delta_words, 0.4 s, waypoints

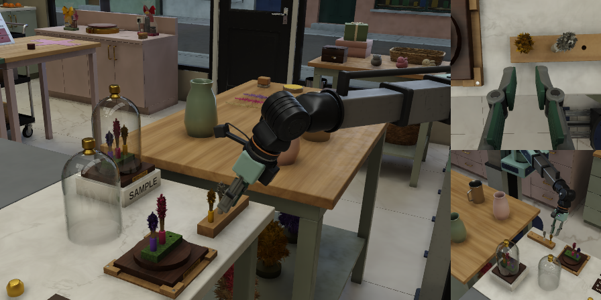R 22 446 887, -42 88 21, 45 0 89, 22. Base. Camera 490, 1 35 94, 100 -3 0

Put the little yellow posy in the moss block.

R left 27 down 38 away 14 B500500500
